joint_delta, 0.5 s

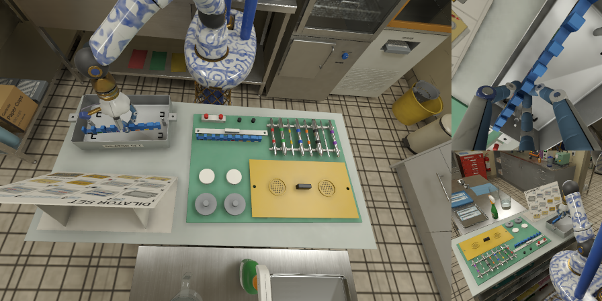R joints 6 40 -37 93 34 54 109, 512 -258 82, 11 2 -99, -96 -26 -11, 9, tips 0 -19 147, 5 6 145, -9 6 144. Torso joints 583. Base. Camera 871 78 732, -42 4 -91, -8 99 8

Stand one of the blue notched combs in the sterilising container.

R521542518505541457506491t500516492i494485493m501493498
